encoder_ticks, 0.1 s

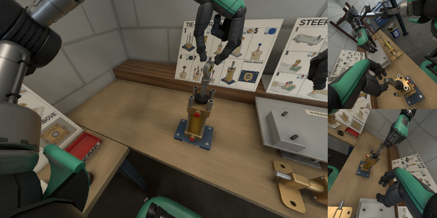R joints 110 66 -69 108 119 -83 -21, 443 -184 1120, 1 0 -100, 34 94 1, 26, tips 14 26 124, 24 67 125, 6 67 125, -10 40 66, -21 39 59. L joints 126 42 -86 95 132 -78 -32, 444 48 1153, 1 0 -100, 1 100 0, 17, tips 15 -31 124, 24 -63 125, 4 -62 125, -10 -42 56, -22 -41 52. Torso joints 206. Base. Head 24 36. Camera 155 35 1256, 63 33 -71, 40 -91 -7
3302,2796,1266,3276,3397,1107,1804,26,14,26,124,24,67,125,6,67,125,-10,40,66,-21,39,59,3484,2527,1074,3126,3549,1160,1683,17,15,-31,124,24,-63,125,4,-62,125,-10,-42,56,-22,-41,52,206,0,0,2048,2322,2459

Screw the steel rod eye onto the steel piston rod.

3301,2796,1266,3274,3397,1108,1801,26,15,26,124,24,67,125,6,67,125,-10,40,65,-21,39,59,3578,2581,1005,3251,3412,1271,2039,20,15,-29,124,24,-65,125,5,-63,125,-10,-41,62,-21,-39,56,206,0,0,2048,2322,2458
